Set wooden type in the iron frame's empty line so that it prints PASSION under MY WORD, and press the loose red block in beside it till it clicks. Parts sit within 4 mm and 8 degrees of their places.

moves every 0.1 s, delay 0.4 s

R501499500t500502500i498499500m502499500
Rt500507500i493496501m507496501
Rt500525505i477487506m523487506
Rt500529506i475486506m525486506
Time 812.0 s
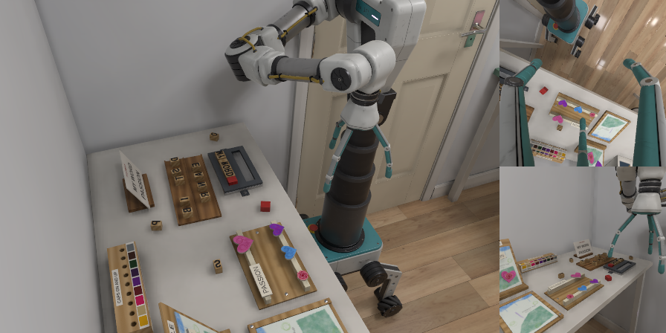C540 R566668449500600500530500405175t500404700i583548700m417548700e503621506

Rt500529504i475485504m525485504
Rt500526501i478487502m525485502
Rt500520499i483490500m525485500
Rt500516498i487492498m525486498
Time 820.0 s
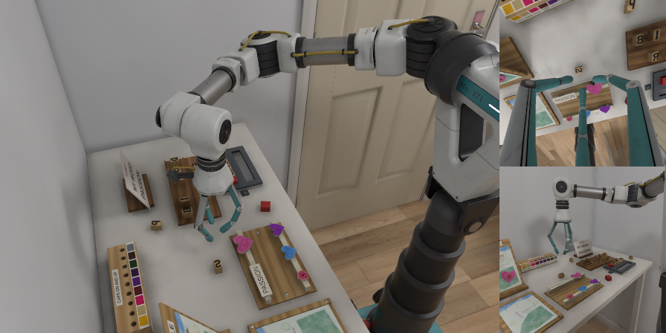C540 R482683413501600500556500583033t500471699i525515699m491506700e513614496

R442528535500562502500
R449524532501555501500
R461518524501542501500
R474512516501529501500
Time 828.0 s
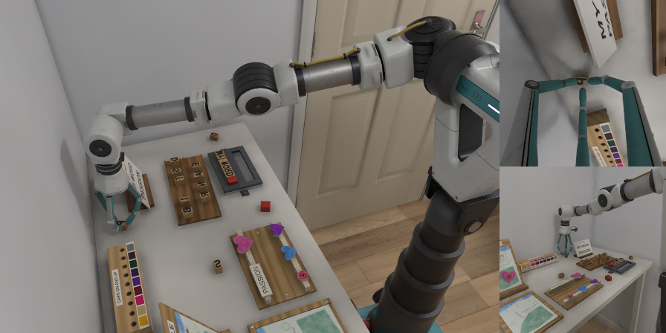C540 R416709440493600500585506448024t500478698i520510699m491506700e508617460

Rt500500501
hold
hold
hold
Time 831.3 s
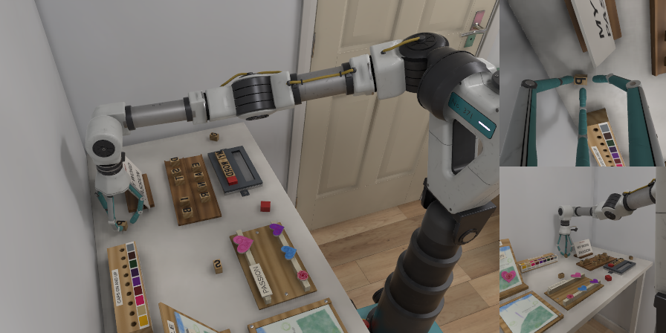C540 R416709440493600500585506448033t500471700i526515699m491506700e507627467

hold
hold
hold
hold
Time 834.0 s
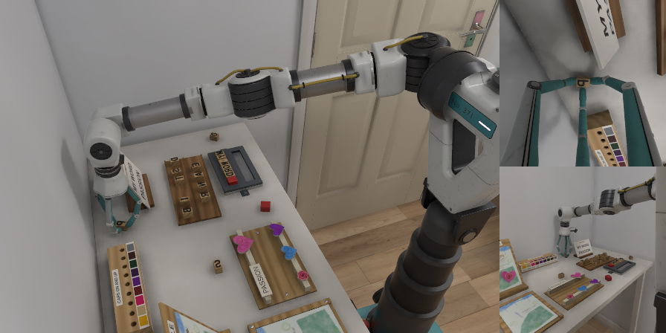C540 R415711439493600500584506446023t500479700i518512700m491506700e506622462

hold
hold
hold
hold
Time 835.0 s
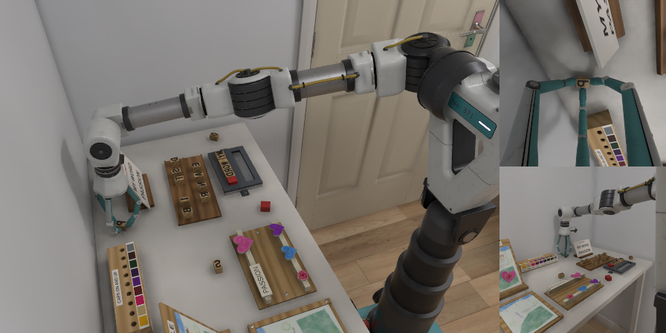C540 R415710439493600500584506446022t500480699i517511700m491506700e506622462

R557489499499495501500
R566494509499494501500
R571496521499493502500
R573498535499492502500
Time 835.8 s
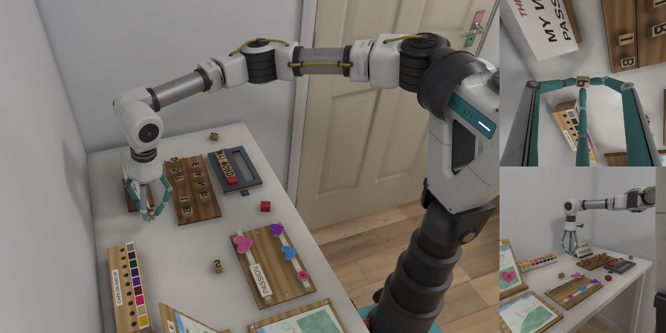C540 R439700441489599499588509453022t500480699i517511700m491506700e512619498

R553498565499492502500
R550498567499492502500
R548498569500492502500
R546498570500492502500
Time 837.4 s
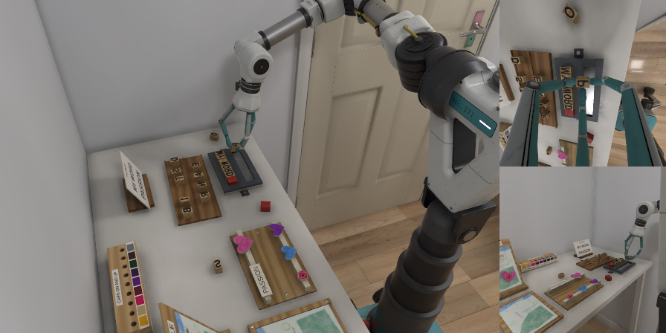C540 R493701514479598492596519482022t500480699i517511700m491506700e581598558

R499503502502498498500
R497508505503496496500
R496512505
R498513503
R501511501
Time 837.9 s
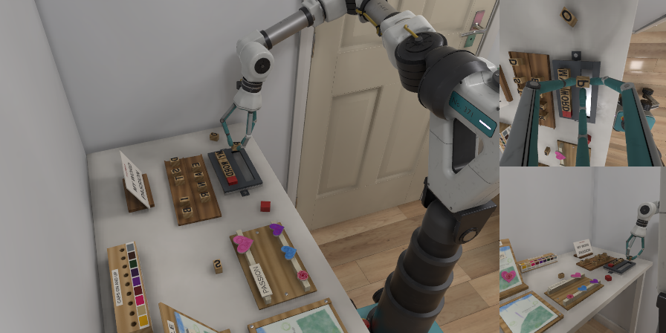C540 R494701515479598492597519482022t500480699i517511700m491506700e583597558

R503508500
R504504501
R505502501500500499500
R502501500502500496500
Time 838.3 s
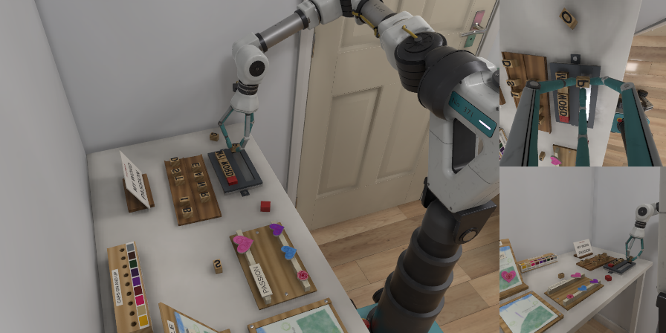C540 R493704517483598494598516486022t500480699i517511700m491506700e579599558

R499501499503500492500
R495502498504500489500
R494502498505500487500
hold
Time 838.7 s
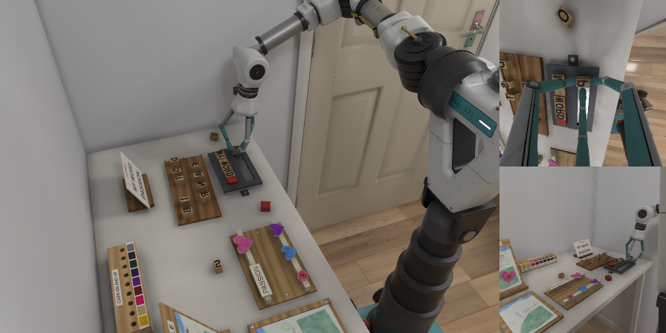C540 R494707517484598494598516486022t500480699i517511700m491506700e579599558

hold
R500499499501500498500
hold
hold
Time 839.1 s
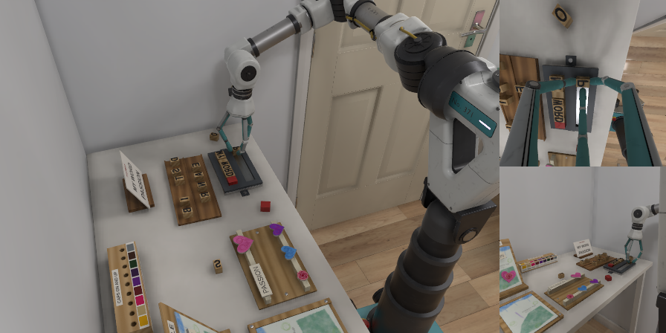C540 R493708517493600497599506486022t500479699i517511700m491506700e572602556

hold
hold
hold
hold
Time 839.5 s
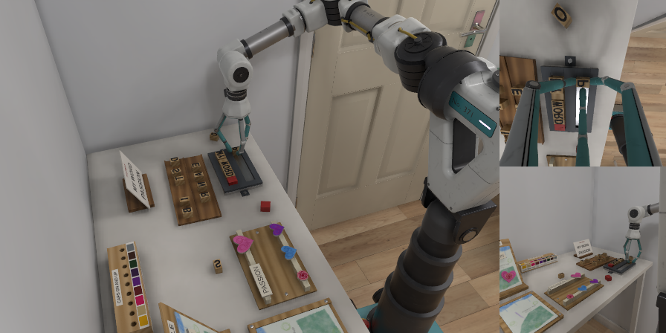C540 R493708517498600499599502487022t500480699i517511700m491506700e569604555

R500499500
hold
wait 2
Rt500488500i510506500
Rt500484500i515508500
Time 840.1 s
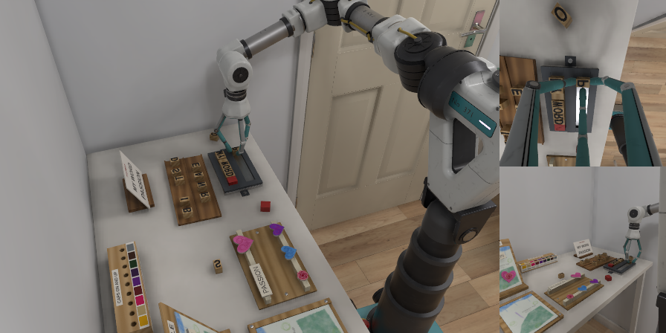C540 R493708517498600499599501487022t500480699i517511700m491506700e569604555

Rt500484500i515509500
Rt500498500i504502499
Rt500505501i496497500
Rt500507501i494495500
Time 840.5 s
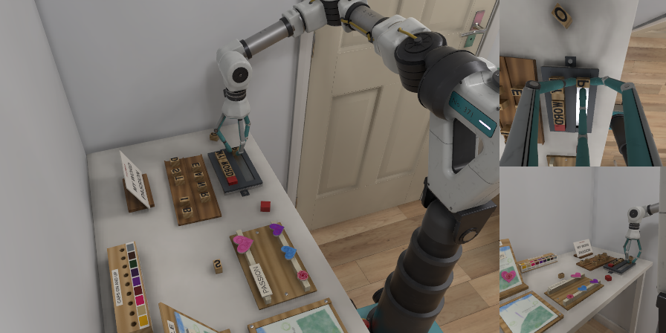C540 R493708518498600499599501487024t500478698i518512700m491506700e569604555

hold
hold
hold
hold
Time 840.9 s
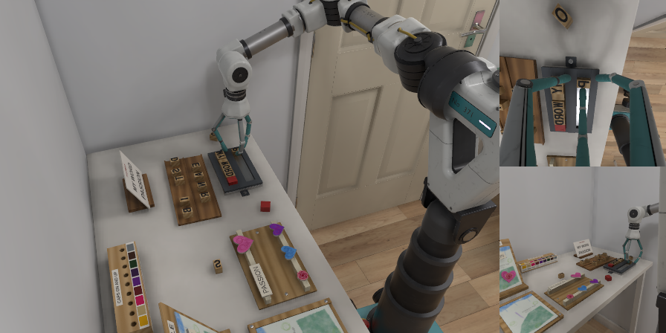C540 R492708518498600499599502487039t500467699i529518700m491506700e569604555

R502491499
R501484498
R496480493
R489483485500501500500
R476489471500503499500
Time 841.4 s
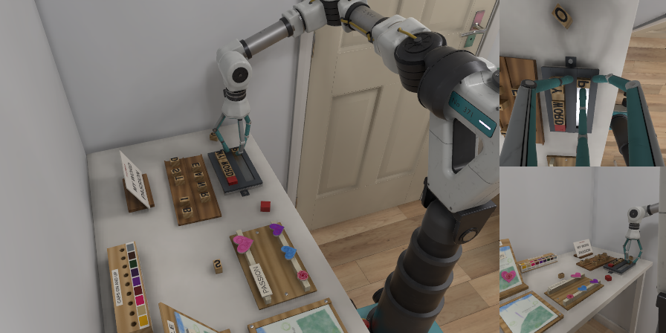C540 R492708518498600499599502487033t500471700i525515700m491506700e569604555

R464494457500506499500
R454497446501507499500
R450498441501508499500
R452499443501507500500e443523463
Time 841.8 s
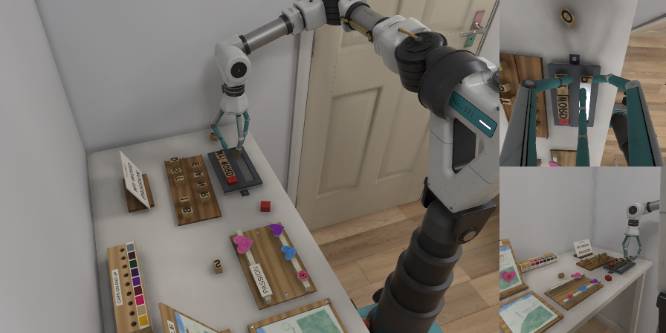C540 R491704515498600499599502486033t500471700i525515700m491506700e569604555

R458500448501507500500e449517463
R468501460
R478501472
R488501485500502500500
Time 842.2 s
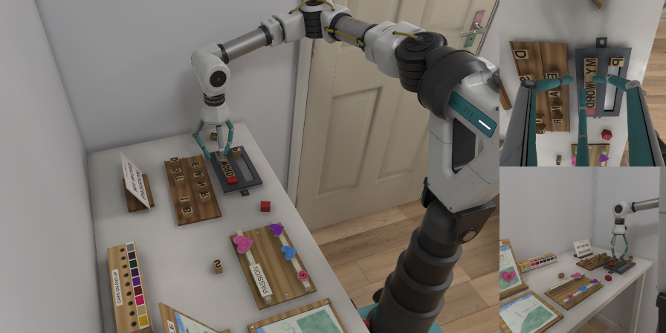C540 R477703500500600499598500479033t500471700i525515700m491506700e553611548

hold
hold
hold
R501498499
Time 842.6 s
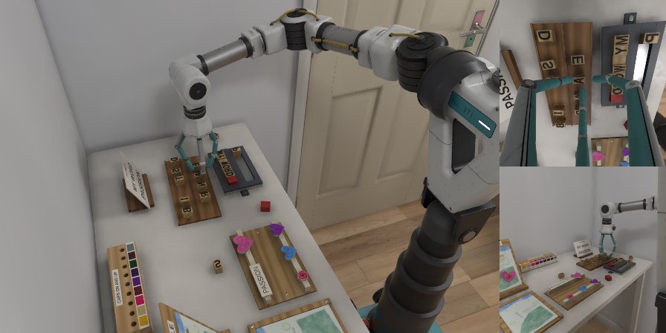C540 R466704488500600500597500474033t500471700i525515700m491506700e540615537

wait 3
R501504499500500501500
R501510499500499501500
R502514499
R502514499
hold
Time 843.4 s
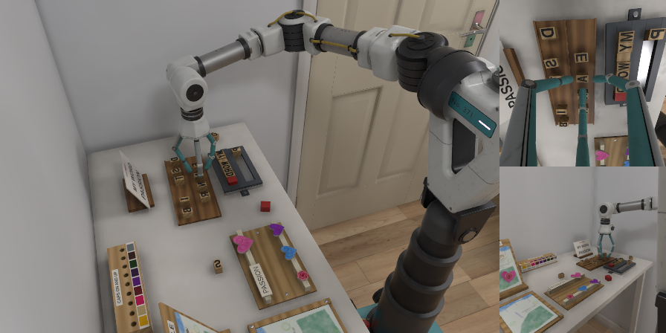C540 R465704487500600500596500473033t500471700i525515700m491506700e538616536

R501504499
hold
hold
hold
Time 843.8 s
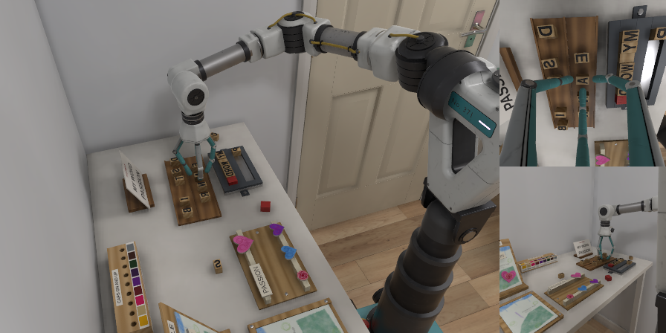C540 R465708487500600500597500474033t500471700i525515700m491506700e538617536

Rt500509500i492495499
hold
hold
Rt500503500i497498500
Rt500504500i495496500
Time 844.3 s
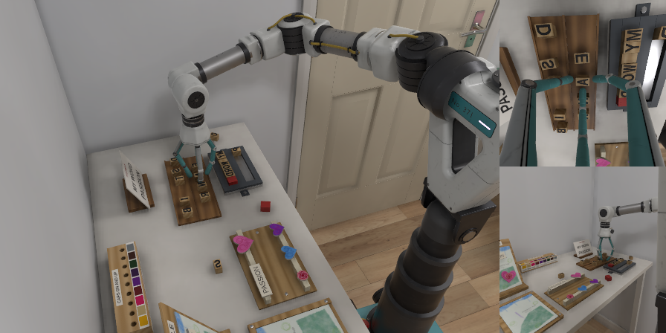C540 R465709487500600500597500474033t500471700i525515700m491506700e538617535

Rt500505499i494495500
Rt500506499i492493499
Rt500507498i492492498
Rt500507497i491491496
Rt500508497i491490495
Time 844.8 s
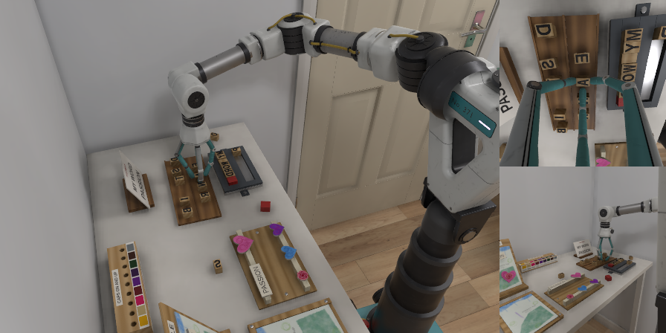C540 R465709487500600500597500474023t500479700i518512701m491506700e538617535

hold
hold
R502490499
R502481500
R507473504500500501500
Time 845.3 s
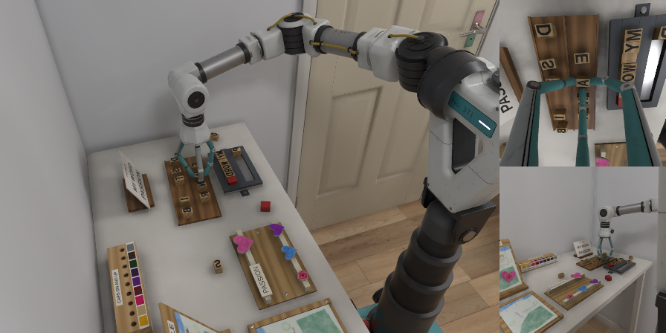C540 R465709487500600500597500474022t500480699i517512700m491506700e538617535

R515472511500499502500
R529478523499498504500
R543486536498497506500
R554494545497496507500
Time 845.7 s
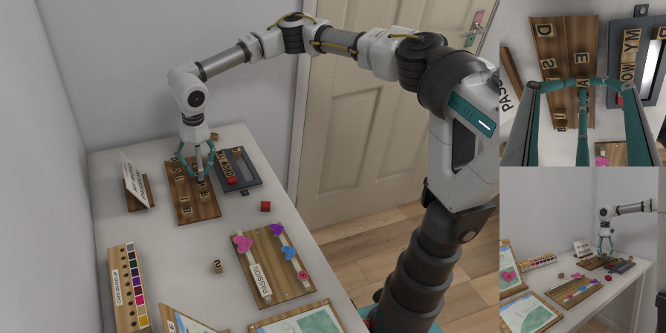C540 R465707487500600500597500474022t500480699i517512700m491506700e538617536

R559497549497495508500
R557499546497495507500
R551500540498496506500
R540501530499497505500
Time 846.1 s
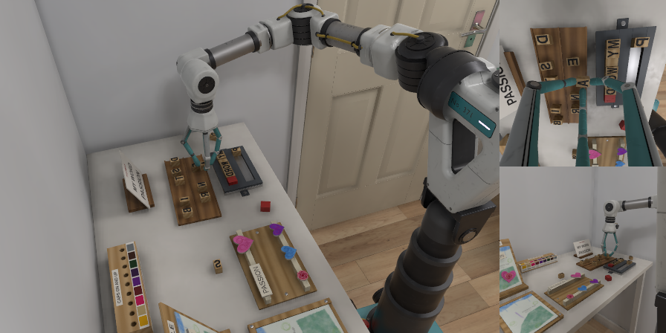C540 R471700492496600499597504475022t500480699i517512700m491506700e547612543

R528502521499498503500
R516501511
hold
hold
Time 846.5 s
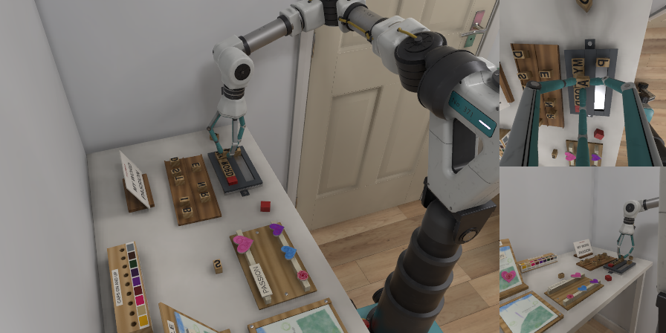C540 R488700507488599496597511480022t500480699i517512700m491506700e569603555

hold
hold
R501502500501497500500
R500507499501494500500
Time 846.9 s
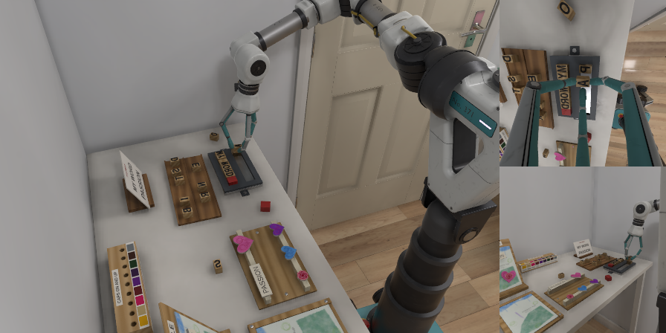C540 R495701512485599495597514482022t500480699i517512700m491506700e578598557

R500511499
R501513499
R502511499
R503508500
R504504500
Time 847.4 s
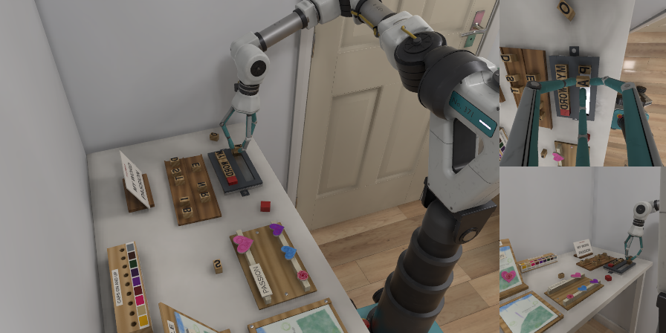C540 R495702512485599495598514484022t500480699i517512700m491506700e578598557

R505502501501500500500
R503501500502500497500
R499502500503500492500
R495503499504500489500
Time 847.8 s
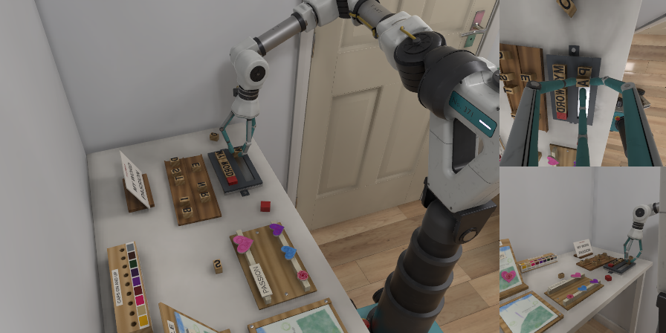C540 R495706512486599495598514487022t500480699i517512700m491506700e576599557

R494504500505500487500t500501500i501498500
R495502500i501497500
Rt500502501i501495500
R500499500501500498500t500504500i500493499
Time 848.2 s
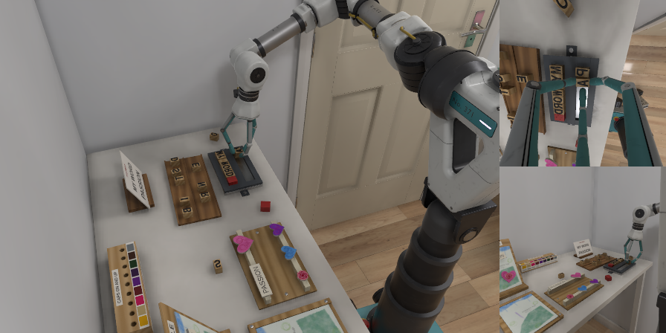C540 R495707513488599496599511487022t500479699i517511700m491506700e575600557

Rt500505500i499492499
Rt500506499i497491498
hold
Rt500487500i507504500
